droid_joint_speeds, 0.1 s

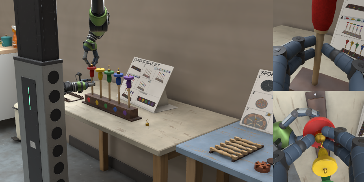R joints -49 38 48 32 -107 60, 415 239 262, 3 -1 -100, 99 -13 3, 11, tips 0 -14 146, 12 13 146, -12 13 146. L joints 18 -16 51 130 -65 -63, 413 239 145, 97 24 -1, 24 -97 0, 5, tips 0 12 144, 12 -11 146, -12 -10 146. Torso joints 837. Base. Camera -1139 -1610 740, 70 66 -26, 68 -73 0

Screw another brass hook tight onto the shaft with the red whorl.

[0.04, -0.35, 0.62, 0.22, 0.70, 1.42, 1.00, 0.000, 0.065, -0.018, 0.000, 0.000, 0.000, 0.000, 0.000, 0.000, 0.00, 0.00, 0.00, 0.00, 0.00, 0.00, 1.00, 0.000, 0.000, 0.000, 0.000, 0.000, 0.000, 0.000, 0.000, 0.000, 0.000, 0.000, 0.000, 0.00]
